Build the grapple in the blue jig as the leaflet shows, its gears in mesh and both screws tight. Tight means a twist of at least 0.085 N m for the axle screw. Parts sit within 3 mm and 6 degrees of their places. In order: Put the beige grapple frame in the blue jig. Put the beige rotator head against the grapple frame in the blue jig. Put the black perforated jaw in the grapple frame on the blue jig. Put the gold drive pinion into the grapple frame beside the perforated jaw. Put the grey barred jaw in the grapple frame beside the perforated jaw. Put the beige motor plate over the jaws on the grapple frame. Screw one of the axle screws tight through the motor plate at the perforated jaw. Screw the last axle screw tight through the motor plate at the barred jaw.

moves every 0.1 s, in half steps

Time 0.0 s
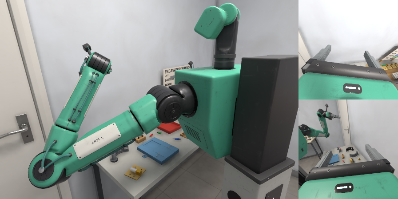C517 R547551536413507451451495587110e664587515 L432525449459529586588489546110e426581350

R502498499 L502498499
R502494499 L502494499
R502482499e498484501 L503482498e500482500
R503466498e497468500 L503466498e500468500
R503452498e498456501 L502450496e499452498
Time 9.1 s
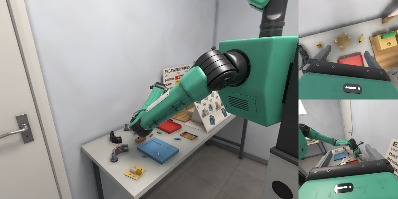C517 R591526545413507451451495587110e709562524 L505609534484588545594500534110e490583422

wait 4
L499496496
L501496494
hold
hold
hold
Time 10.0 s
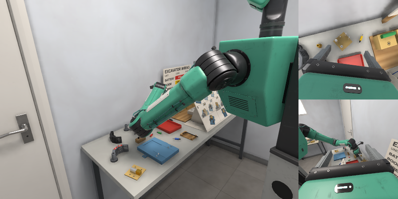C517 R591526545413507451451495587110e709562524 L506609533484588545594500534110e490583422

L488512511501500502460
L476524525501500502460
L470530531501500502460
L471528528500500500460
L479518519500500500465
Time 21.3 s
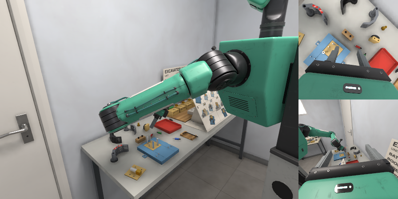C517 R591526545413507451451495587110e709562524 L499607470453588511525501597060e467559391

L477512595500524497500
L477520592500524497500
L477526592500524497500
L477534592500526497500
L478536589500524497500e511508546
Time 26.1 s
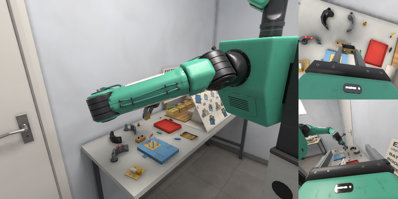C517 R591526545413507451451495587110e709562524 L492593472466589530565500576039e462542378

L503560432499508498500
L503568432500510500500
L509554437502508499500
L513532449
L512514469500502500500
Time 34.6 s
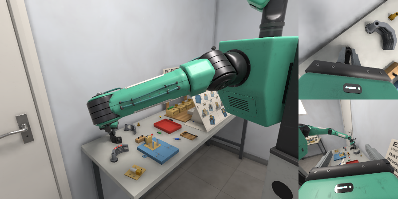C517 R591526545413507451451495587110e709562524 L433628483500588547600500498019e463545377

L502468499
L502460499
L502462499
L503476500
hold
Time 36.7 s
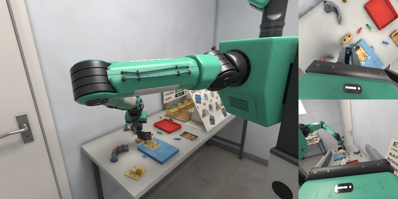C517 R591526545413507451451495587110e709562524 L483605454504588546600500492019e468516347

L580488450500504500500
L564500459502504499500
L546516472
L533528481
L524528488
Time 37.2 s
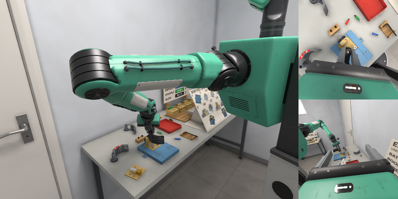C517 R591526545413507451451495587110e709562524 L498607445505588547599500490019e469512344

L519520492
L513508494
hold
hold
hold
hold
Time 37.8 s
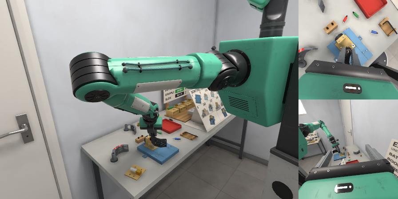C517 R591526545413507451451495587110e709562524 L500610444505588547599500490019e469513345

hold
L500500497
hold
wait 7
L499506498498502501500
L499512498500502503500
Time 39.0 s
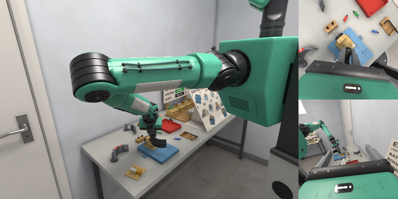C517 R591526545413507451451495587110e709562524 L499611444505589546599500489019e469513345

L500514497
L502514499
L502524499
L502532499
L502532499
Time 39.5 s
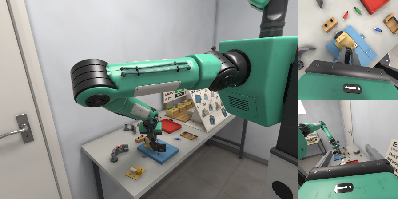C517 R591526545413507451451495587110e709562524 L499618444505588546599501489019e468517347

L502530499
L500526497
L502518499
L502510499
L502506499
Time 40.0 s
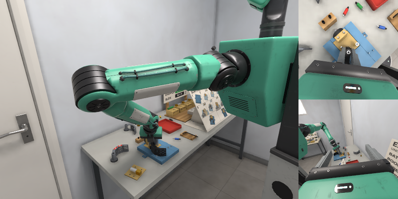C517 R591526545413507451451495587110e709562524 L499623444505588546599501489019e467521349

L502504499
L502502499
hold
hold
L502502499500500500514
L502502499500500500508
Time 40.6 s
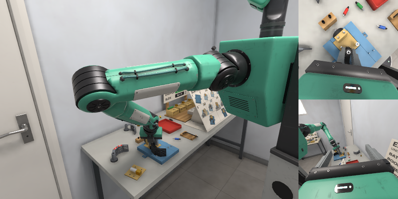C517 R591526545413507451451495587110e709562524 L499624444504588547599501489031e467521349

hold
hold
hold
hold
hold
L502484499
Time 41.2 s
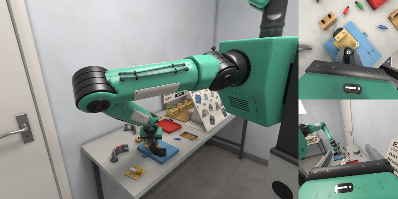C517 R591526545413507451451495587110e709562524 L499624444505588547599501489027e467522349

L502468499
L498450501498502501500
L497442507498506501504
L493450525495516503500
L491466543492528506500
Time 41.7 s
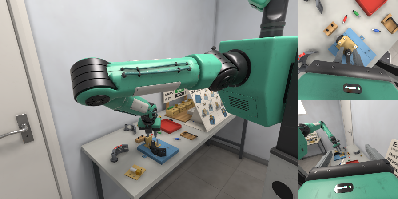C517 R591526545413507451451495587110e709562524 L498612447507590544598502481031e468516347

L485482565489540508500
L478492579487550509500
L475496586485556510500e475578586
L477498585485556510505e479572598
L475498586486556512500e483564608
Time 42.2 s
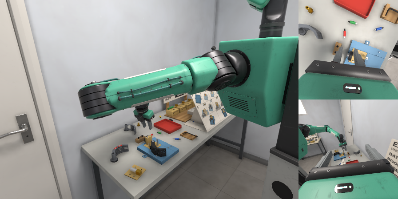C517 R591526545413507451451495587110e709562524 L492611468516595526579503439036e462533364

L476502583488554514500
L473504586489554515500
L473508586490554517500
L471512584493554517500
L471514587493556517503
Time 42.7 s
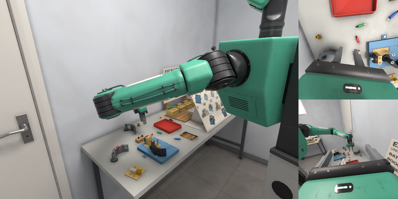C517 R591526545413507451451495587110e709562524 L485613491512599509540503408036e462546393

L470516585494554519500
L469518588498554521495
L469522588498556521500
L469524588498556521500
L468526586498554521500
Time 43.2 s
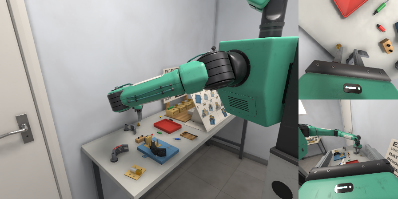C517 R591526545413507451451495587110e709562524 L477619514499600501490501400033e468550420

L470528582499550520500
L479526554502534513500
L491522521502516506500
L496514501502504503500
L498508497
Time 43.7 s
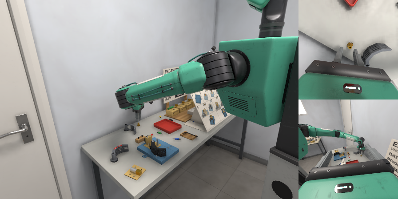C517 R591526545413507451451495587110e709562524 L473624524492600502470500405033e474551432

hold
L502502499
L502500499
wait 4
L500496497
hold
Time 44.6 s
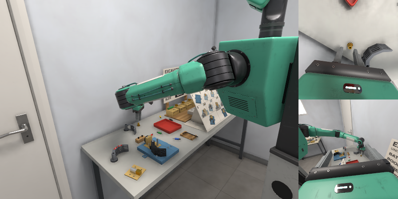C517 R591526545413507451451495587110e709562524 L473625524492600502470500405033e474552432

hold
hold
L499516491500496500500
L500530486498494501500
L499532488
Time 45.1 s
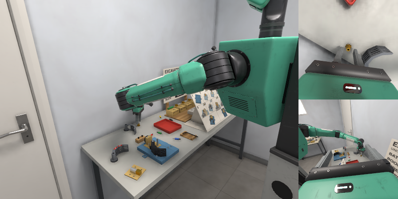C517 R591526545413507451451495587110e709562524 L473629522491600501473499404033e474553431

L500522497
L500514497
L502508496
hold
L502500499
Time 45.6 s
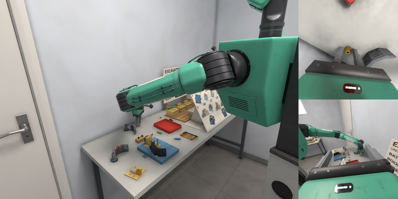C517 R591526545413507451451495587110e709562524 L473632522491600501473499404033e475554431

L500498500500500500474
hold
hold
hold
L503496498
L502484496
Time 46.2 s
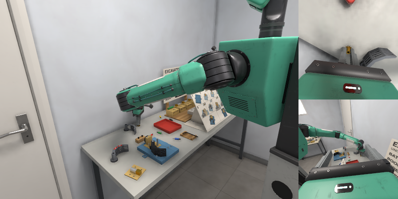C517 R591526545413507451451495587110e709562524 L473632522491600501473499404013e475554431

L500470497
L499462498
L500462497
L499474498
hold
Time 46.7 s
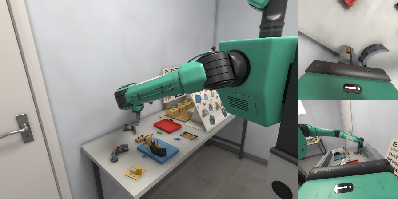C517 R591526545413507451451495587110e709562524 L473625522491600502473499404013e473551430

L502498499
hold
L502496496
L502486496
L504474488
L513470456500506500500
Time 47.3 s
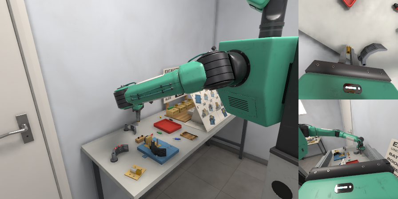C517 R591526545413507451451495587110e709562524 L473622521491600501473499404013e472550429

L520470422500510500500
L524474399500512500500
L528476394500512500500
L528478394499512498500
L529478396499514498500
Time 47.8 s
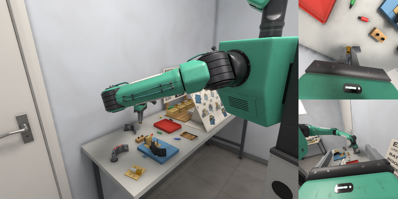C517 R591526545413507451451495587110e709562524 L479616498490599503463499407013e464546408

L529478396500514500500
L529478396500512500500
L526476395498512501500
L528478394497512500500
L529478396499514498500
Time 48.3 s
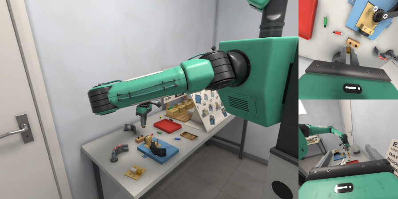C517 R591526545413507451451495587110e709562524 L486610472490599504452499412013e460538384

L529478399500514500500
L526482405500512500500
L523492415500510500500
L518508436500508500500
L513526456
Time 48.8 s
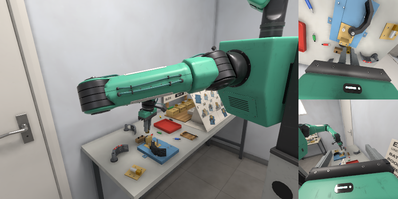C517 R591526545413507451451495587110e709562524 L492607449490599506443499418013e462530364

L508544477
L506554491499502498500
L502548496
L500532497
L503514498
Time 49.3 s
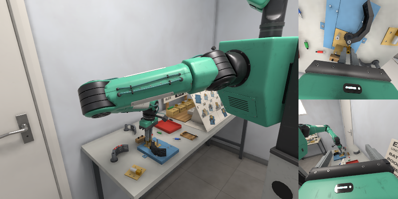C517 R591526545413507451451495587110e709562524 L493619446491599505442499418013e462532364

hold
L502498499
hold
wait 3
L503498500
hold
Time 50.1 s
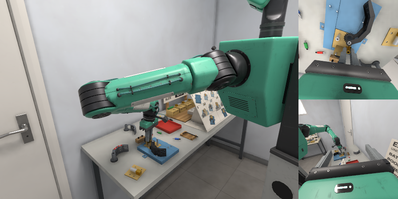C517 R591526545413507451451495587110e709562524 L493619446491599505442499418013e462533365

hold
hold
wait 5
L502504499e497496510
L502510499500498500500e498502511
L501510502e498504511
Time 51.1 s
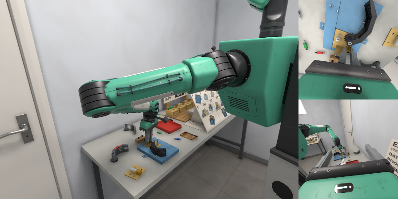C517 R591526545413507451451495587110e709562524 L493621447491599505443499418013e462532366

L502512499e500510507
L502514499e500510507
L502520496e500508510
L502518499e500508510
L502514499
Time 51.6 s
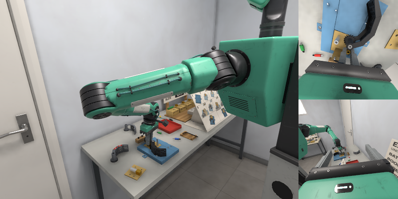C517 R591526545413507451451495587110e709562524 L494626447491599505443499418013e462534367

L502510499
L502506499
L502502499
L502500499
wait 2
L502502499500500500514
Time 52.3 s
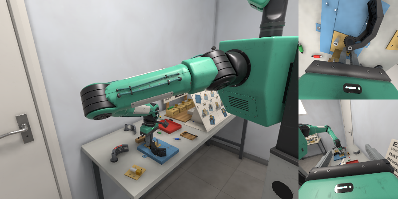C517 R591526545413507451451495587110e709562524 L493627447491599505443499418013e462535368

L502502499500500500508
hold
hold
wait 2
L502484499
L500468497
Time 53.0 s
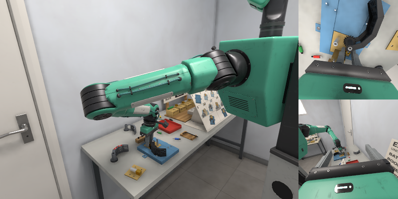C517 R591526545413507451451495587110e709562524 L494626447491599505443499418021e462535367

L500448497
L500438500501500502505
L492438513501496504500
L481450528501492504506
L465468552503486508500
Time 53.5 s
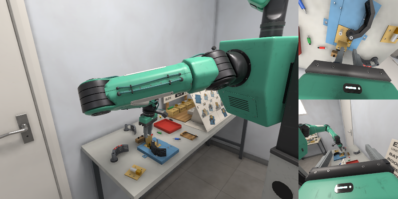C517 R591526545413507451451495587110e709562524 L492613449489599505445498416028e462531366

L452482571505480511506
L446492580506478513500
L444494584508476514505
L443496585508476514500
L444500584506476515500e497522576
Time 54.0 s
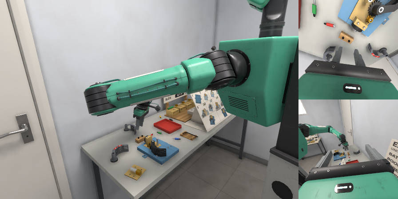C517 R591526545413507451451495587110e709562524 L478610470477597507463498407039e460538380

L443504585506476515500
L444510584506476515500
L443516585504476517500
L443518582504476517500
L443522582504476517500
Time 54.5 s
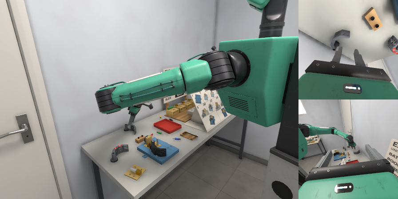C517 R591526545413507451451495587110e709562524 L462614492463593504485498401039e462544402

L447522577504476517500
L456518566503480515500
L468512548503486510500
L480506527503492508500
L489502513
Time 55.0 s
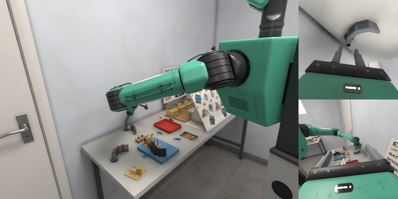C517 R591526545413507451451495587110e709562524 L452618507454589499501499400039e467549418

L495500503
hold
hold
hold
L500514497500496500500
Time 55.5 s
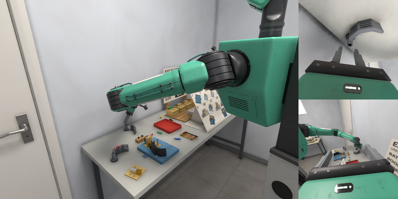C517 R591526545413507451451495587110e709562524 L451619508453588500501500400039e468549418

L501528494500494500500
L502534496500496500500
L500532497
L500528497
L502520499
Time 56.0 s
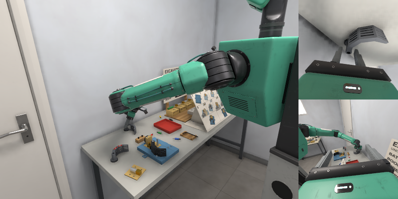C517 R591526545413507451451495587110e709562524 L451627507453588498504500400039e469552420

L502510499
L502504499
hold
hold
L500498497500500500472
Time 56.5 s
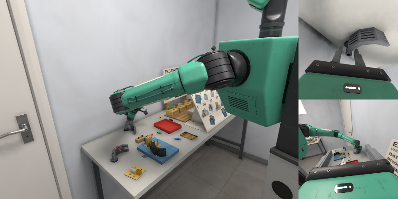C517 R591526545413507451451495587110e709562524 L451629508453588498504500400039e470553420

hold
hold
hold
L502496499
L502484499
L502470499
